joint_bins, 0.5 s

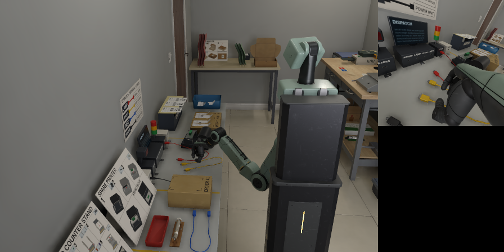R joints -50 17 107 0 -82 33, 447 497 65, -15 33 -93, 91 41 0, 14, tips 22 33 129, 23 80 131, 8 52 90, -14 49 80. Torso joints 576. Base. Camera -1290 319 1059, 91 11 -40, 10 -99 -3

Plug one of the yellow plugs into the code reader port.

116 128 102 119 153 141 31 128 128 128 128 128 128 128 128 128 128 128 128 128 128 128 128
